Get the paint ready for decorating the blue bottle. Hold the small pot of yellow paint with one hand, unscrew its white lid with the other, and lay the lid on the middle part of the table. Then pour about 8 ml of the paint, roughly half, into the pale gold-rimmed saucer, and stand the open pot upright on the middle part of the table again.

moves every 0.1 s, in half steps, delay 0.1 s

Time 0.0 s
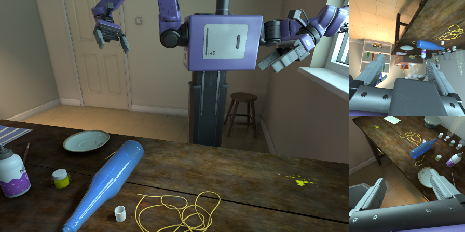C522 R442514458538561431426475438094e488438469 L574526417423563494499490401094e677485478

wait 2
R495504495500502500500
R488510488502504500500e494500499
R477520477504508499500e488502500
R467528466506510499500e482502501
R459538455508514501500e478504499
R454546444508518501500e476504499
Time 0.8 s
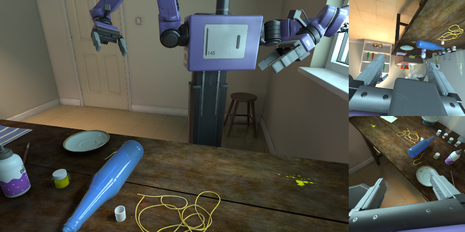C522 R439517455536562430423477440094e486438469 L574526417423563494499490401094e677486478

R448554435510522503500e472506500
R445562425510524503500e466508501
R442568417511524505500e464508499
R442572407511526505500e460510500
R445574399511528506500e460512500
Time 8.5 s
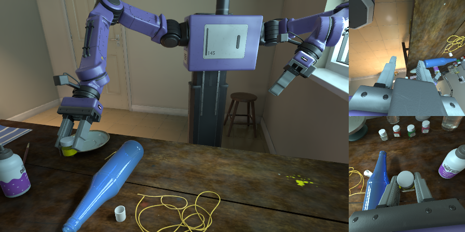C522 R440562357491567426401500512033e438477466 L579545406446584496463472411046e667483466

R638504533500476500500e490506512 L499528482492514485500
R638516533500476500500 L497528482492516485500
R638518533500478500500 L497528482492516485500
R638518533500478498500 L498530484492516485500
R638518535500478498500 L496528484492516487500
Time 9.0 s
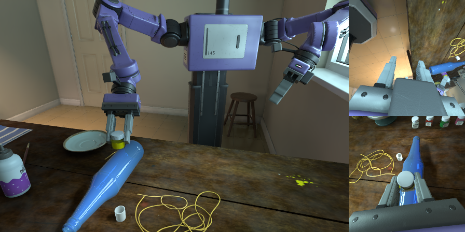C522 R470564364503567426400500495033e437479466 L578551402455589497450472418046e661482461

R638518535500476498500 L496528484494516487500
R636518535500476500500 L492526485494516487500
R638518535500476500500 L492526483494516487500
R636518535500478500500 L490526485494516487500
R636518535500478498500 L490524485494516487500
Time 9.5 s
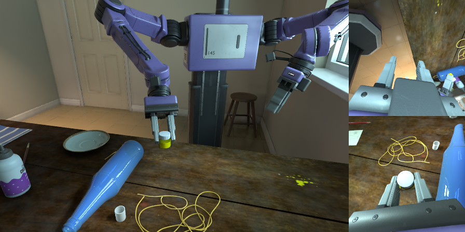C522 R500568371516567427402500479033e442482458 L577557399464593498438474426046e654483456

R636518535500478498500 L488524486494516487500
R636518535500476500500e559504445 L486522486494514487500
R636518535500476500500e569502444 L484524486496514488500
R636520535500476500500 L484524486496514488500
R634524535500478500500 L484522486496514488500
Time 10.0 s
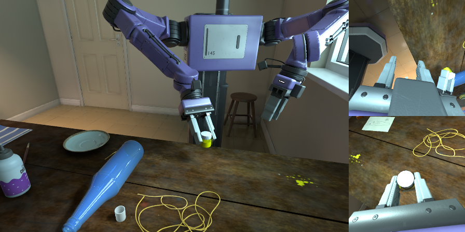C522 R529572379528567431407500462033e455483446 L574563395472596498428478435046e646483452

R626532532500480498500 L482520486496514488500
R609540529500482498500 L482518488496514488500
R582548523500486498500 L482518490499512490500
R555550514500490500500 L485514492499510492500
R529544508 L489510494499506494500
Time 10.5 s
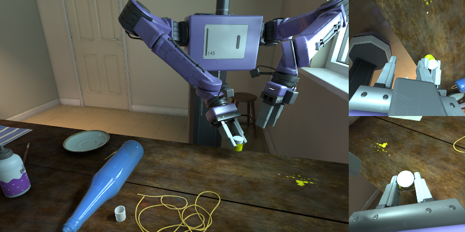C522 R551581385536567435413500451033e469490437 L570567393480598499420483442046e638485449

R513532504 L492506497
R502520502 L496504499498502498500
R498514500 L498502500
R500510500
R500508500
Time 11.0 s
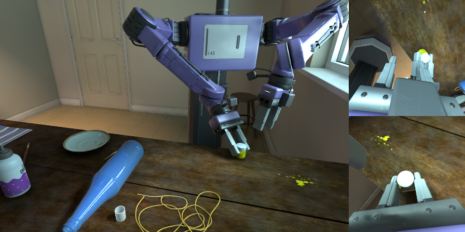C522 R553586385537567435413500451033e471494436 L569568392481598498419484444046e636485448

hold
hold
hold
R500500500500500500512 L500498500
R500498500 L500498500502502500500
R500498500495500497500 L495502497500508498500
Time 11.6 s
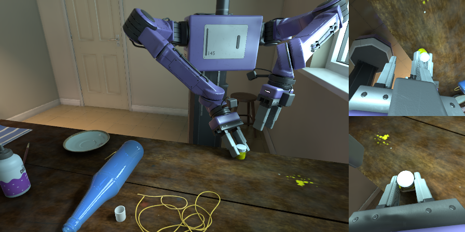C522 R553587385537567435413500451045e471495436 L569568392481598498419484444046e636485448

R500498500489500494500 L487508494499516496500
R500502500478500489500 L472518488497530490500
R498502500471500484500 L457528484496544484500
R498502500465500481500 L445534480495554480500
R498500500462500477500 L438536479495558480500
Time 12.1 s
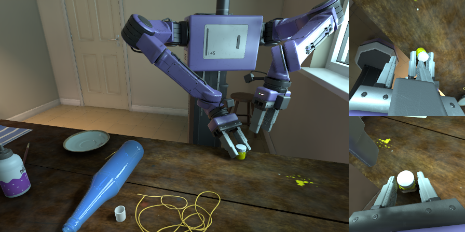C522 R553587385541555428413500450045e467503437 L564571390487599500409488461046e625489445

R498498500462500477500 L443530480495552482500
R500498502463500479500 L449526485496542486500
R501498504465500481500 L464516491499530490500
R501498504469500484500 L477510493499518494500
R500498502478500487500 L489504495499510496500
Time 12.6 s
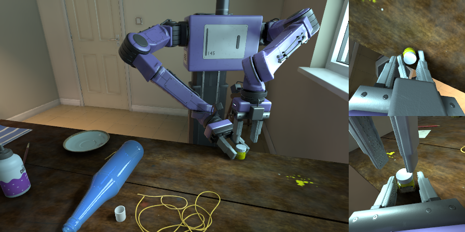C522 R553587385547527416413500451045e465516439 L553577387499600501400499494046e607495445

R500498502487498492500
L498500500
R500500500496500499500
R500500500
hold
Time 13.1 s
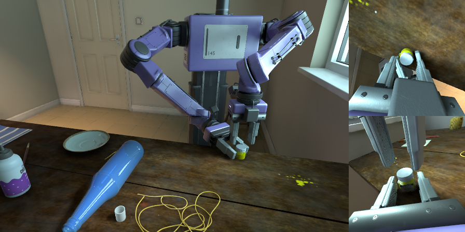C522 R553587385549518415413500450045e465519440 L552577386500600500400500497046e606496445

hold
R500502500502500500460 L502504500500502500500
R500502500502500502460 L502508500500506500500
R500502500502500502466 L502516500500510500500
L500520500500514500500
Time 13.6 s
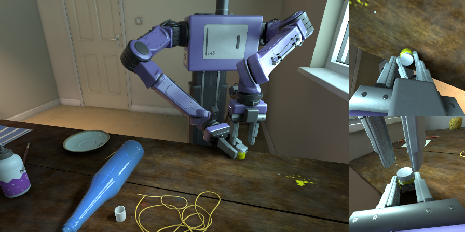C522 R553587385549518415413500451033e465519440 L552578386500600500400500499046e606497445

R500502500500500500500 L500522500498516500500
L500520500498514500500
L500516502500510500500
L500510502500506500500
L500506500
